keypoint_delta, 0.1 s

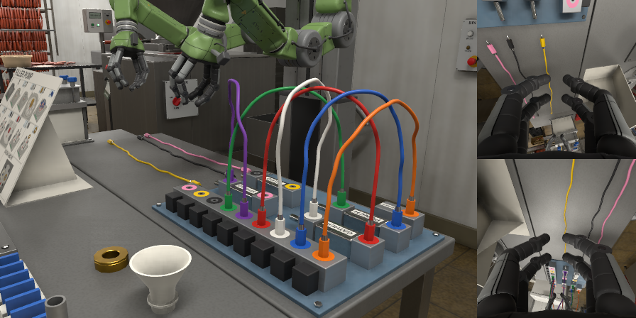R -315 135 1199, 6 93 -37, 76 19 62, 18, tips 18 -17 147, 18 17 146, -18 18 146, -18 -17 146. L -114 134 951, -34 93 13, -79 -21 -58, 18, tips 18 17 147, 18 -17 146, -18 -17 147, -18 17 146. Base. Camera 355, 0 29 96, 100 0 0

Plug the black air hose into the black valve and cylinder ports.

R498507515472510529478511536t500500500i500500500m500500500r500500500 L498512521510506481515506490t500500500i500500500m500500500r500501500 B500500500
